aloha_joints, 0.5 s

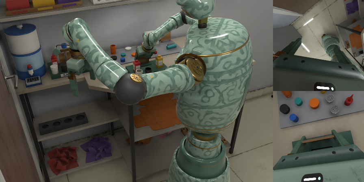R joints 89 57 -102 120 79 -111 -31, 483 -333 65, 40 -42 -81, -70 -71 2, 86. L joints 143 70 -111 101 163 -139 85, 413 410 324, 0 0 -100, 0 -100 0, 110. Torso joints 325. Base. Camera -135 1150 889, 34 -76 -56, -92 -39 -3
[2.497, 1.222, -1.942, 1.759, 2.837, -2.433, 1.477, 1.00, 1.554, 0.992, -1.776, 2.099, 1.387, -1.932, -0.533, 0.78, 0.325, 0.000, 0.000, 0.000]

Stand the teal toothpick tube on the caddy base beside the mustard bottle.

[2.495, 1.222, -1.942, 1.757, 2.837, -2.433, 1.475, 1.00, 1.786, 0.965, -1.785, 2.189, 1.774, -2.137, -0.332, 0.78, 0.325, 0.000, 0.000, 0.000]
